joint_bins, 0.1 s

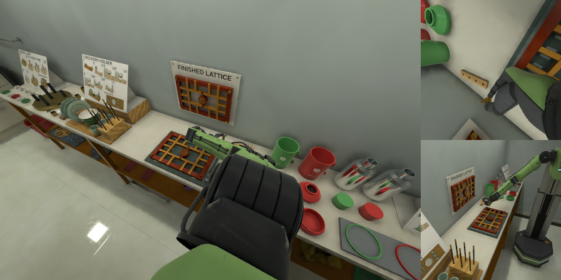R joints 4 44 67 -92 -97, 280 -658 102, -26 -95 -16, -28 23 -93, 3, tips 15 33 124, 16 59 125, 6 44 67, -10 38 62. Torso joints 788. Base. Head -65 48. Camera 83 -72 761, 28 -61 -74, -91 -42 0

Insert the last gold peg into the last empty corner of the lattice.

119 129 139 136 140 0 128 128 128 128 128 128 128 128 128 128 128 128 128 128 128 128 128 128
